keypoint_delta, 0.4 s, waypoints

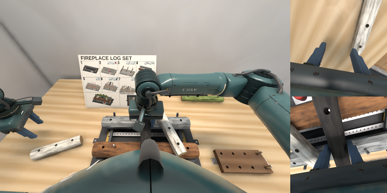R 3 390 221, -1 100 0, -100 -1 1, 39. L -464 425 222, 0 100 1, 27 1 -96, 58. Base. Head 2 46. Camera 526, 0 72 70, 100 0 0

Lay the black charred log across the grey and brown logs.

R500509500490500500510500500 L500500500 B500500500
